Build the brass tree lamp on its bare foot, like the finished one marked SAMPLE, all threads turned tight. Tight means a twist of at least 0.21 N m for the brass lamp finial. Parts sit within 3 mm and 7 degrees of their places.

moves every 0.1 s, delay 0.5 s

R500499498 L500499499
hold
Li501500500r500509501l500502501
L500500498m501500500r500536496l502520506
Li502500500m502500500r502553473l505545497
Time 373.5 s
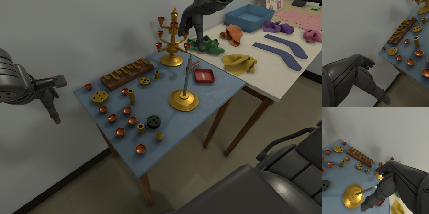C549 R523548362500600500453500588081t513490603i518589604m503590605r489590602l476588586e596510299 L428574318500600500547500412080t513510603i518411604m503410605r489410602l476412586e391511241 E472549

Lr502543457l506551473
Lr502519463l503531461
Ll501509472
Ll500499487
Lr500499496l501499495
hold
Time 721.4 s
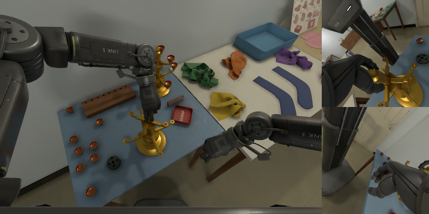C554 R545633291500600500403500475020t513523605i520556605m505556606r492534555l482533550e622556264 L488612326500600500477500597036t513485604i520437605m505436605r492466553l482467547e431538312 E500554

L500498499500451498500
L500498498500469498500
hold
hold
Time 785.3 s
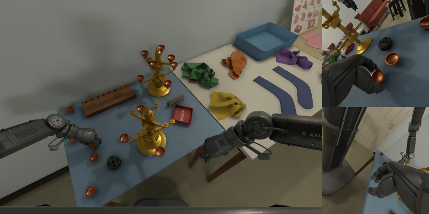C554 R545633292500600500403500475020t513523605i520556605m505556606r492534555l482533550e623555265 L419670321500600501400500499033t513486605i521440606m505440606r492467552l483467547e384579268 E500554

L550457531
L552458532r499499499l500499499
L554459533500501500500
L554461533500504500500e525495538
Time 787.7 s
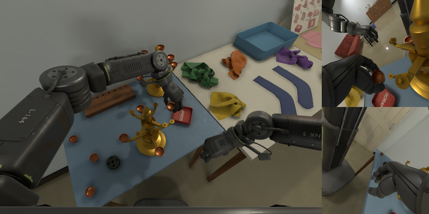C554 R545632291500600500403500475020t513523605i520556605m505556606r492534555l482533550e622555264 L512627341500600501426500567032t513486604i521440605m505441606r492465547l482465543e444564312 E500554

hold
hold
hold
hold
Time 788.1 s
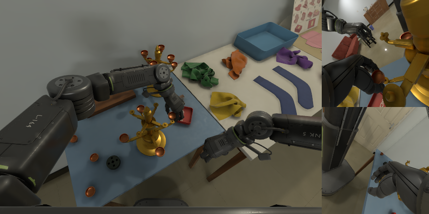C554 R545632291500600500403500475020t513523605i520556605m505556606r492534555l482533550e622555264 L514636337500600500428500570032t513486604i521440605m505441606r492465547l482465543e445570310 E500554

hold
hold
L499499498
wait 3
L500501498
L501502498
L501504498
L500505498
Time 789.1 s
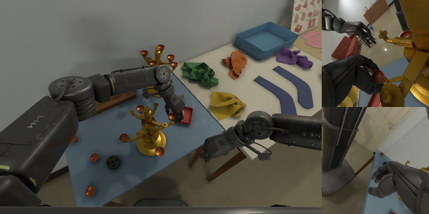C554 R545632291500600500403500475020t513523605i520556605m505556606r492534555l482533550e622555264 L514637337500600500428500570032t513486604i521440605m505441606r492465547l482465543e445571310 E500554

L499505498
L499505498t500487498i498507498r500499500
L499504499e505500500
L499504499
L499503498
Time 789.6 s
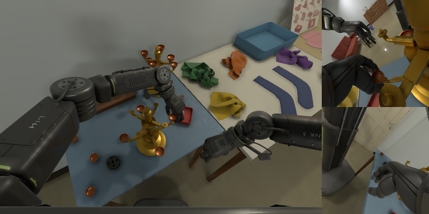C554 R545632291500600500403500475020t513523605i520556605m505556606r492534555l482533550e622555264 L514638337500600500428500570032t513486604i521440605m505441606r492465547l482465543e446571310 E500554

L498503497
L498502497
L498502497
hold
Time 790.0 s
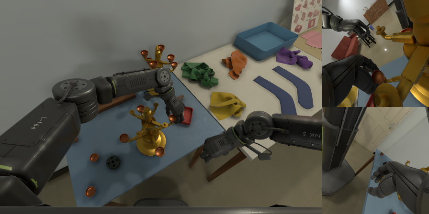C554 R545632291500600500403500475020t513523605i520556605m505556606r492534555l482533550e622555264 L514640337500600500428500570032t513486604i520441605m505441606r492464547l482465543e446572310 E500554

hold
hold
hold
hold
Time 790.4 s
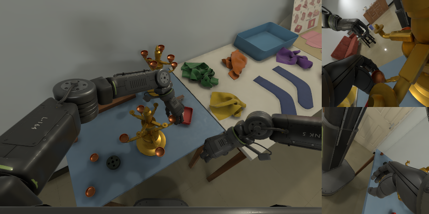C554 R545633291500600500403500475020t513523605i520556605m505556606r492534555l482533550e622555264 L514641337500600500428500570032t512486604i519441605m505441606r492464547l482465543e447572309 E500554

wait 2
Lt501493499i500503499m500503499
Lt501500500i500501500m500501500
Lt500501500i500499500m500499500
Lt500501500i500498500m500498500
Lt500502500i500497500m500498500
Lt500502500i500497500m500497500
Lt500507500i500491500m500490500r500500502l500501503
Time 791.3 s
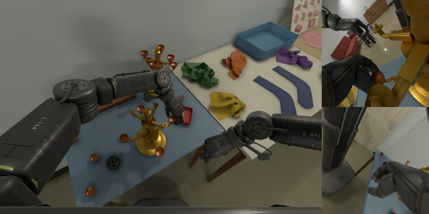C554 R545633291500600500403500475020t513523605i520556605m505556606r492534555l482533550e622555264 L514641336500600500428500570033t512486604i520440605m505440606r492464547l482465543e446573309 E500554

Lt501506500i500491500m500490499r500501503
Lt501504500i500493500r500502506l500501505
Ll500501503
Lr500500503l500500502
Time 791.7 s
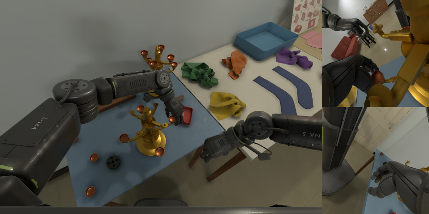C554 R545632291500600500403500475020t513523605i520556605m505556606r492534555l482533550e622555264 L514641336500600500428500570038t512489604i520438605m505438606r492464547l482465543e446573309 E500554

Li500499500r500500502l500500501
Lr500500502l500500501
Lt500499500l500500501
hold
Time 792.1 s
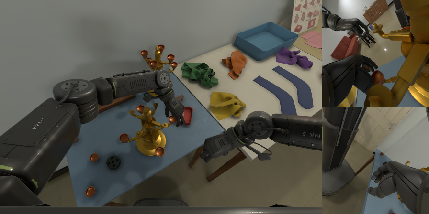C554 R545632291500600500403500475020t513523605i520556605m505556606r492534555l482533550e622555264 L514642336500600500428500570053t513494605i520428605m505428605r492466552l482466547e446573309 E500554

Ll501500501
L499495499l501501501
L499489499
L498482499
L498478500
L493475507500498500500
L485474518500495500500
L474478533500492500500
